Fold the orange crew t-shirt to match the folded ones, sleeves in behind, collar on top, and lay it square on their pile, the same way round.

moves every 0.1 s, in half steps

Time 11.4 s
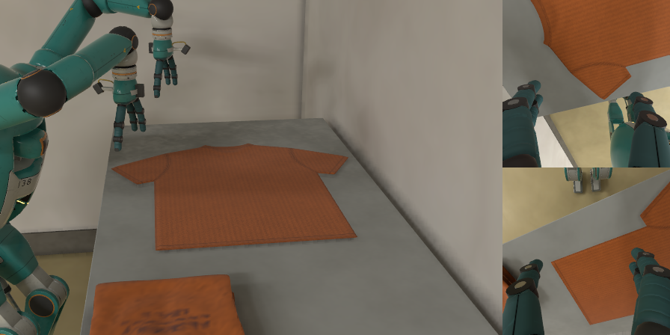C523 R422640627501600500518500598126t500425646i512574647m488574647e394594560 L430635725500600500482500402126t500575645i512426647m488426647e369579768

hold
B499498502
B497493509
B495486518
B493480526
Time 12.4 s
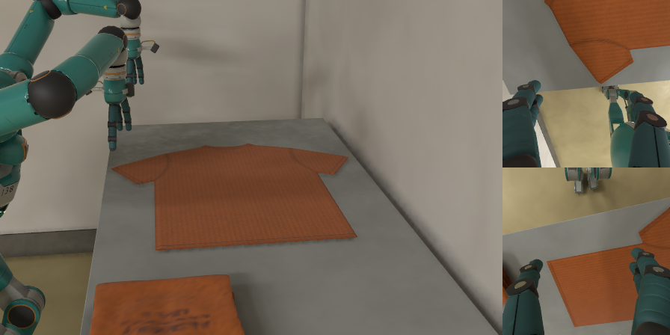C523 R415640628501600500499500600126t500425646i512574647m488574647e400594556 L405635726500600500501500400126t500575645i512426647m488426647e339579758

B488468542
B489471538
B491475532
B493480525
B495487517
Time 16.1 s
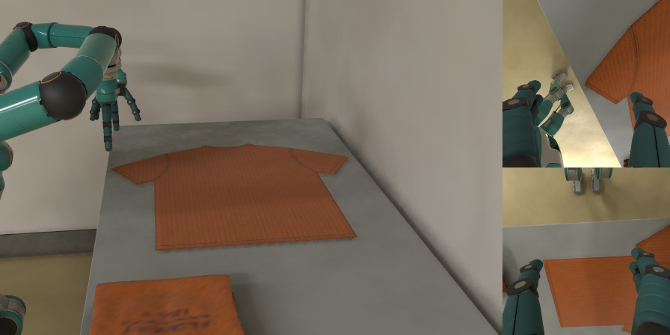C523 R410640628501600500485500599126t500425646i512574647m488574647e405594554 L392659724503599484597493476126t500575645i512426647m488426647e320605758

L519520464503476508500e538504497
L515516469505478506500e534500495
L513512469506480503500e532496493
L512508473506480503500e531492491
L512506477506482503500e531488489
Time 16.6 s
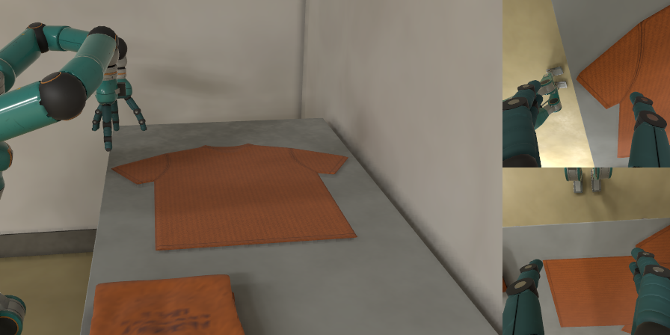C523 R410640628501600500485500599126t500425646i512574647m488574647e405594554 L396664716501599489600499496126t500575645i512426647m488426647e329605757

L510504479508484503500e529488489
L509504483508486501500e525488490
L507502485508486501500e521486490
L507500487508488501500e515486493
L505500492506490501500e515486491
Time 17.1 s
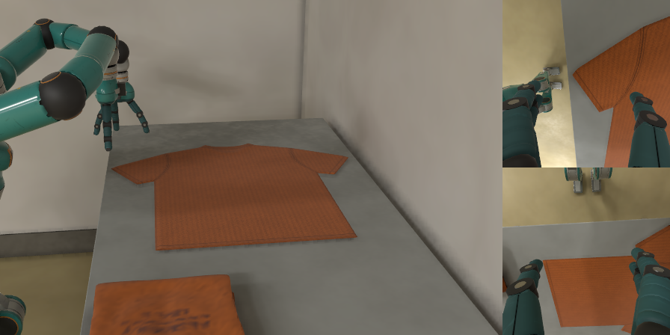C523 R410640628501600500485500599126t500425646i512574647m488574647e405594554 L399664711500600497599501510126t500575645i512426647m488426647e336601754

L503500494504492500500
L502500496504494500500
L502500498
L502498498502498500500
hold
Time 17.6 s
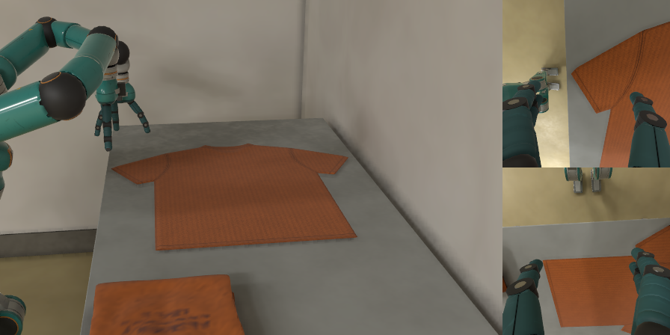C523 R410640628501600500485500599126t500425646i512574647m488574647e405594554 L399664710500600500599500515126t500575645i512426647m488426647e338600753

L500500500
hold
hold
R513506489500514500500t500506500i500494500m500494500 L500504500t500493500i500507500m500507500
R524510476500528500500t500512500i500488500m500488500 L500508500t500488500i500512500m500512500
R529512469500534500500 L500510500t500488500i500512500m500512500
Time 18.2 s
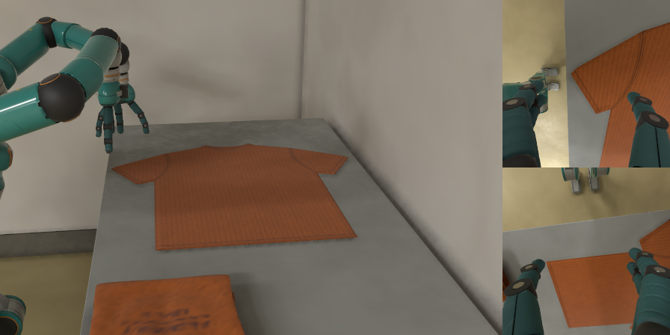C523 R413641625501600500496500600120t500431646i512568647m488568647e405595552 L399665710500600500599500515119t500569646i512433647m488433647e338600753

R530512471500536500500t500510499i500490499m500490499 L500510500t500490500i500511500m500511500
R530512473500536500500t500507500i500489500m500489500 L500510500t500493500i500511500m500511500
R530512471500534500500t500506500i500489500m500489500 L500510500t500495500i500511500m500511500
R530512471500534500500t500505500i500488500m500488500 L500510500t500495500i500511500m500511500
R530512471500534500500t500506500i500489500m500489500 L500510498t500494500i500511500m500511500
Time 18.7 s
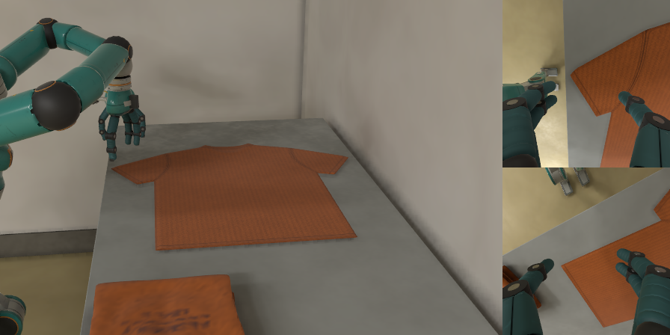C523 R421644617500600500528500596091t500443646i512551647m488551647e404597545 L399668710500600500599500515091t500557646i512449647m488449647e338601753

R528512471500534500500t500507500i500488500m500488500e494500478 L500510498t500493500i500511500m500511500
R530512471500534500500t500508500i500488500m500488500e494498482 L500510500t500492500i500511500m500511500
R530510473500534500500t500509500i500488500m500488500 L500508500t500491500i500512500m500512500
R530512471500534500500t500509500i500488500m500488500 L500508500t500491500i500512500m500512500
R530512471500534500500t500509500i500495500m500495500 L502510500t500491500i500506500m500506500
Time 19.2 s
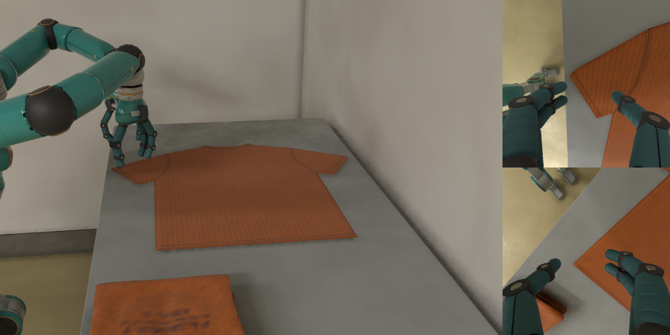C523 R429647609500600500558500582063t500454646i512534647m488534647e403598540 L399670710500600500599500515063t500545646i512466647m488466647e339601753

R528512471498534500500t500509500i500495500m500495500 L502510500t500491500i500506500m500506500
R530512471498534500500t500511500i500496500m500496500 L500510500t500489500
R530512471500534500500t500508500i500499500m500499500 L500510500t500489500
R528512473500534500500t500508498i500492498m500492498 L500510500t500492498i500508498m500508498
R528512471500534500500t500503500i500499500m500499500 L500510500t500497500i500501500m500501500
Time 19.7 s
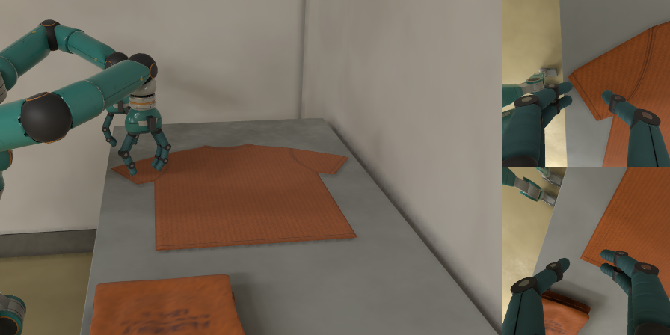C523 R437651602500600500581500559044t500467646i512529647m488529647e402600536 L400673710500600500599500515042t500531646i512472647m488472647e340602753

R530512471500534500500t500508499i500494499m500494499 L500510500t500498500
R530512471500534498500t500517495i500489497m500489497e497502490 L500508500
R530512473500534498500t500501500i500502500m500502500e495498490 L500508500t500499500
R530512473500534500500i500505501m500505501 L500510498e502494498
R528512471500534500500 L500510498e504498498
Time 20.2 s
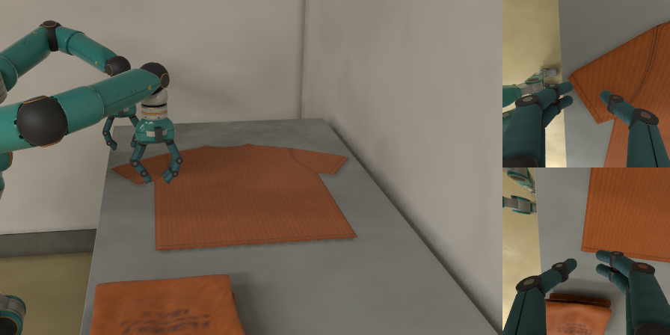C523 R445654594500600500595500530032t500475644i512524646m488524646e401601534 L400676710500600500599500515040t500529646i512472647m488472647e340602753

R528510473500532500500 L502506500e502502500
R517508483500520500500 L500506502e500500500
hold
hold
hold
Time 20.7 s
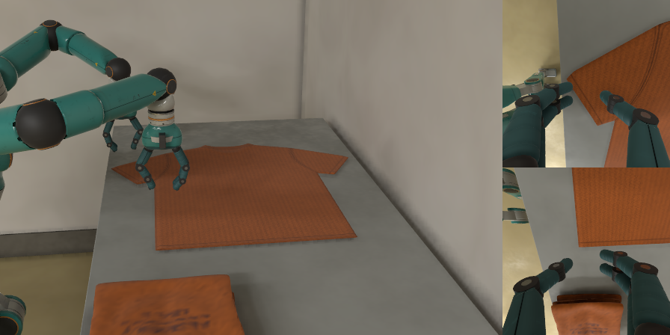C523 R448656590500600500599500515040t500471645i512528646m488528646e401602532 L400677710500600500599500515040t500529646i512472647m488472647e340602753

R504540502 L500514500
R506578501 L500528500
R506592499 L500532500
R504582500 L500528500
R502576500e506526501 L498528500
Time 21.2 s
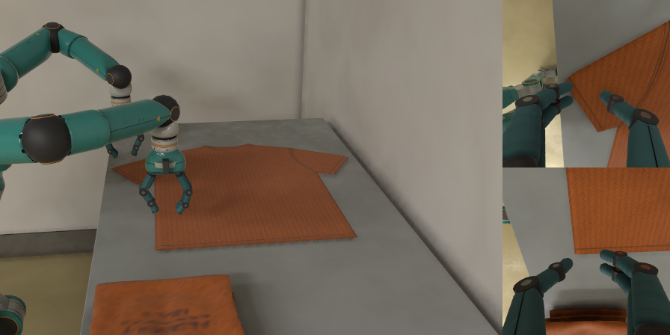C523 R450673590500600500599500515040t500471645i512528646m488528646e403610532 L400683710500600500599500515040t500529646i512472647m488472647e342604753

R504568500 L498526500
R504558500 L498524500
R502550500 L498522500
R502538500 L500518500
R502530500 L500516502
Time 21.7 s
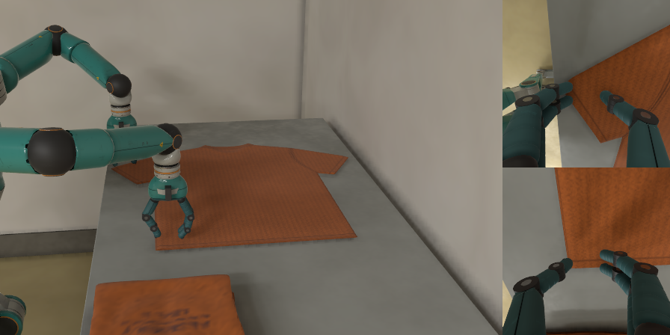C523 R450688590500600500599500515040t500471645i512528646m488528646e405616533 L399689710500600500599500515040t500529646i512472647m488472647e343606753

R500522498 L500514502
R500518500 L500512500
R500512500 L500510498
R500508500 L500508500
hold
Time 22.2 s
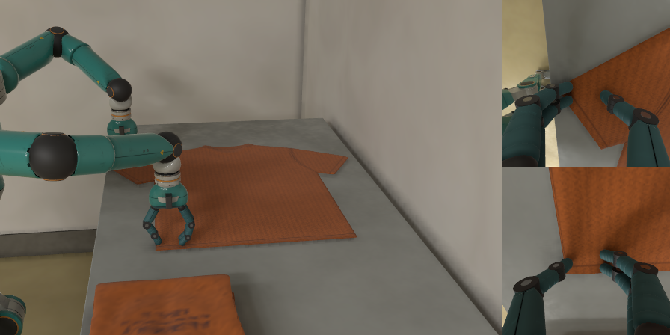C523 R450692590500600500599500515040t500471645i512528646m488528646e405618533 L400692710500600500599500515040t500529646i512472647m488472647e344607753

R500504500 L500504500
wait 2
R498504500500500498500t500504500i500495500m500496500 L500504500500500502500t500495500i500506500m500505500
L500504500500500504500
R500504500500500498500t500504500m500496500 Lt500495500m500505500
Rt500504500i500495500m500496500 Lt500495500i500506500m500505500
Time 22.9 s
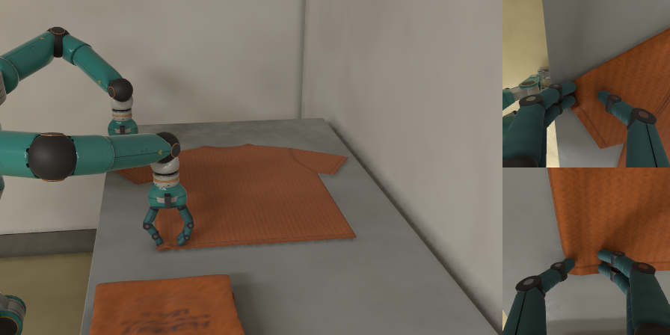C523 R450693590502600500599498515033t500475645i512524646m488524646e405618533 L400692710499600500599501515032t500525646i512477647m488476647e344608752

Rt500504500m500496500 Lt500495500i500506500m500505500
Rt500504500i500495500m500496500 Lt500495500i500506500m500505500
Rt500504500i500495500m500496500 Lt500495500i500506500m500505500
Rt500504500m500496500 Lt500495500i500506500m500505500
Rt500504500i500495500m500496500 Lt500495500i500506500m500505500
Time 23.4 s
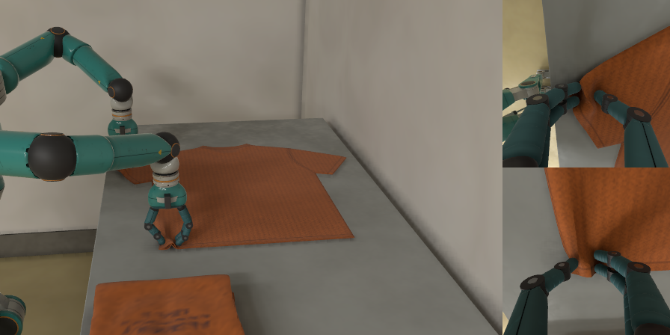C523 R450693590502600500599498515022t500480645i512519646m488519646e405618533 L400692710499600500599501515018t500519645i512485647m488483646e344608752

Rt500504500i500495500m500496500 Lt500495500i500506500m500505500
Rt500504500 Lt500495500i500506499m500505500
Rt500504500i500495500m500496500 Lt500495500i500506499m500505500
Rt500504500i500495500 Lt500495500i500506500m500505500
Rt500504500m500497500 Lt500495500i500505500m500505500
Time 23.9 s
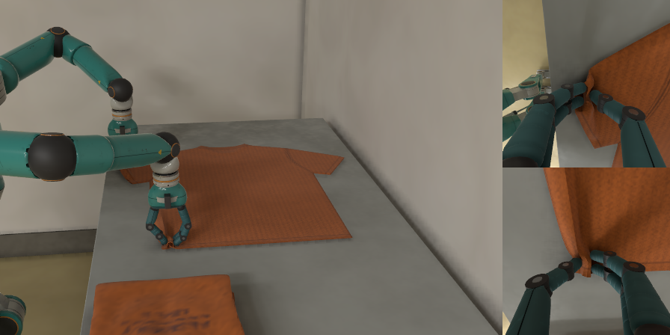C523 R450693590502600500599498515011t500486645i512513646m488514646e405618533 L400692710499600500599501515004t500513645i512493647m488490646e344608752

Rt500504500i500495500m500497500 Lt500495500i500505500m500505500
Rt500504500i500495500m500497501 Lt500495500i500506500m500505500
Rt500504500i500495500m500497501 Lt500499500m500505500
Rt500504500i500495500m500496500 Li500505499m500506500
Rt500505500i500494500m500495500 Lt500497499i500504498m500504499
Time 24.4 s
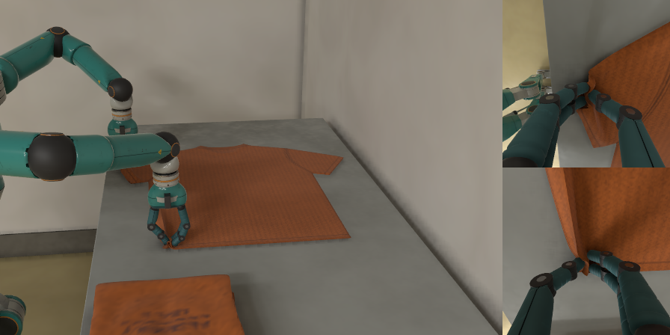C523 R450692590502600500599497515003t500490646i512509647m488511647e405618533 L400692710499600500599501515000t500512646i512496648m488494648e344607752

Rt500505500i500494499m500495500 Lt500485494i500512494m500510495
Rt500506500i500493499m500495500 Lt500474487i500520489m500517490
Rt500501499i500498499m500494499 Lt500467479i500526484m500524485
Rm500493499
Rm500492499 Lm500523486
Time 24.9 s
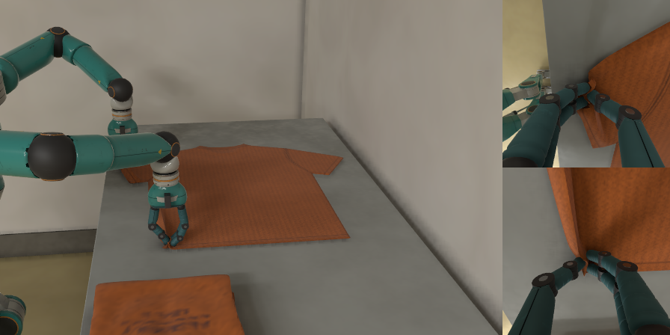C523 R451692590503600500599497515000t500490646i512508648m488507648e405618533 L400692710499600500599501515000t500510646i512497647m488496646e344607752

Rm500493499 Lt500469480
Rt500510496i500492497m500493497
Rt500522489i500483492m500485492
R498502498t500531481i500475487m500477486 L498502500
R496496498t500532479i500474485m500476485 L496496500
R494492497 L494492499
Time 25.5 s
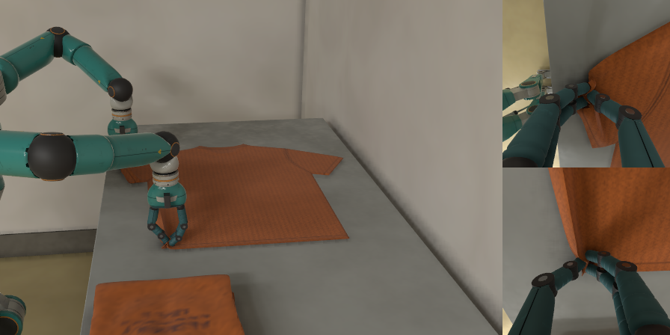C523 R450692590502600500599498515000t500491646i512506647m488505647e404618532 L399692710498600500599502515000t500510646i512497647m488496646e344607752

R492490497t500531480i500475486 L492490499
R490492499 L490492499
R488496499 L488496499
R484498497 L484498497
R482498496 L480498496
